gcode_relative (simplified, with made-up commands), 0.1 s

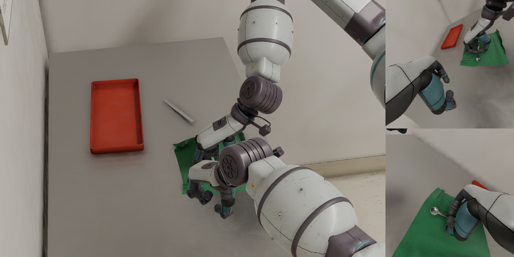R 631 -166 7, 0 0 -100, 100 -10 0, 0, tips 24 43 133, 28 67 136, 9 56 79. L 685 76 108, 0 0 -100, -59 81 0, 13, tips 24 -35 133, 26 -82 135, 8 -54 93. Base. Camera 873 1093 1135, -11 -78 -61, -99 15 -1

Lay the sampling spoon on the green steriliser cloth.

T1 G91 G1 X0.1 Y0.1 Z6.0 A0.0 B0.0 C0.0 S0.3
T2 G91 G1 X0.0 Y0.0 Z0.0 A0.0 B0.0 C0.0 S13.2
